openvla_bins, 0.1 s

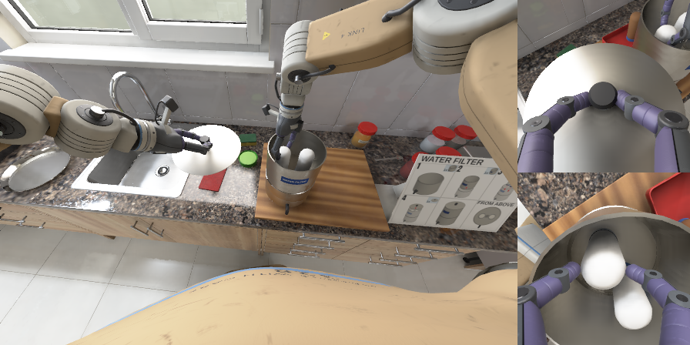R 84 -73 574, 0 58 81, 62 -64 45, 47, tips 0 -33 145, 0 31 146. L -151 -84 473, 47 -8 88, 77 52 -37, 20, tips 0 18 145, 0 -18 145. Base. Head -7 54. Camera 707, 0 -58 -82

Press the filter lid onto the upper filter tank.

128 128 128 128 127 128 85 128 128 128 128 128 128 128 128 128 128 128 128 10 128 128 128 128 128 128 128 128 128 128 128
